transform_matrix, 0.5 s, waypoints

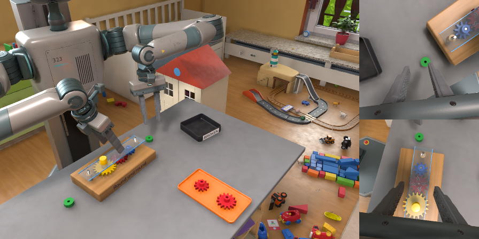R 512 -60 119, -9 38 -92, 98 22 0, 70. L 448 151 98, 14 -3 -99, -23 -97 0, 44. Base. Camera 1262 -381 738, -64 53 -55, 64 77 -1
right matrix: -0.200 0.976 -0.089 0.512 0.897 0.219 0.383 -0.060 0.393 -0.003 -0.920 0.119; gripper: 0.070
left matrix: 0.963 -0.229 0.138 0.448 -0.227 -0.973 -0.035 0.151 0.143 0.002 -0.990 0.098; gripper: 0.044
base: 0.000 0.000 0.000

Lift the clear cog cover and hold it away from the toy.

right matrix: -0.200 0.976 -0.089 0.513 0.898 0.219 0.383 -0.062 0.393 -0.003 -0.920 0.071
left matrix: 0.964 -0.229 0.138 0.448 -0.227 -0.973 -0.035 0.151 0.143 0.002 -0.990 0.098
